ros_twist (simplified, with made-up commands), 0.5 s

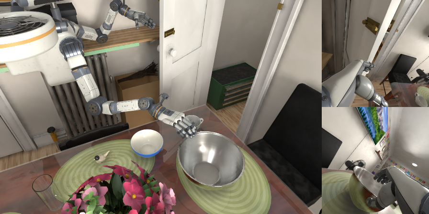R 400 -684 143, 32 -60 -74, 35 -65 68, 56, tips 15 11 125, 21 83 125, 4 82 125, -12 83 122, -28 85 109. L 511 27 349, 12 -83 -54, -98 -17 4, 96, tips 15 12 123, 21 -106 124, 4 -106 125, -13 -107 122, -28 -104 102. Camera 34 -1181 807, 33 69 -65, 90 -43 0

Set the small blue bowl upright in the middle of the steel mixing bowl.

right_twist: {linear: {x: 0.006, y: -0.014, z: -0.100}, angular: {x: 0.00, y: 0.00, z: 0.00}}
right_gripper: {position: 0.056}
right_thumb: {thumb_x: 0.000, thumb_y: 0.000, thumb_z: 0.000}
right_index: {index_x: 0.000, index_y: 0.000, index_z: 0.000}
right_middle: {middle_x: 0.000, middle_y: 0.000, middle_z: 0.000}
right_ring: {ring_x: 0.000, ring_y: 0.000, ring_z: 0.000}
right_little: {little_x: 0.000, little_y: 0.000, little_z: 0.000}
left_twist: {linear: {x: 0.000, y: 0.000, z: 0.000}, angular: {x: 0.00, y: 0.00, z: 0.00}}
left_gripper: {position: 0.096}
left_thumb: {thumb_x: 0.000, thumb_y: 0.000, thumb_z: 0.000}
left_index: {index_x: 0.000, index_y: 0.000, index_z: 0.000}
left_middle: {middle_x: 0.000, middle_y: 0.000, middle_z: 0.000}
left_ring: {ring_x: 0.000, ring_y: 0.000, ring_z: 0.000}
left_little: {little_x: 0.000, little_y: 0.000, little_z: 0.000}
